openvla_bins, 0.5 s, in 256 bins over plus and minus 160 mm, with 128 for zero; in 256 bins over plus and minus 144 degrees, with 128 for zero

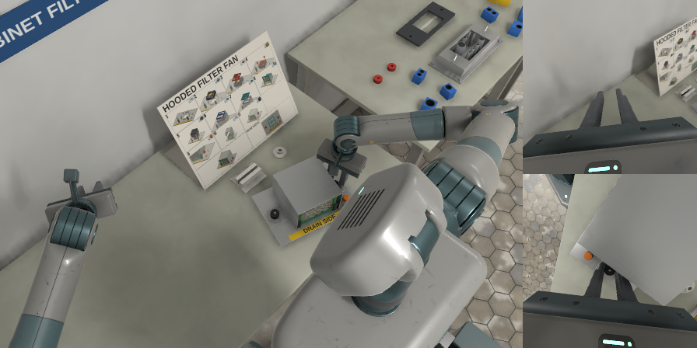R 221 30 1451, 1 53 85, -85 -45 29, 24. L -396 36 1120, -22 -25 94, 95 -26 15, 30. Camera 1273, -1 -53 -85

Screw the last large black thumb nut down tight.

128 128 128 129 154 170 37 128 128 128 128 128 128 60
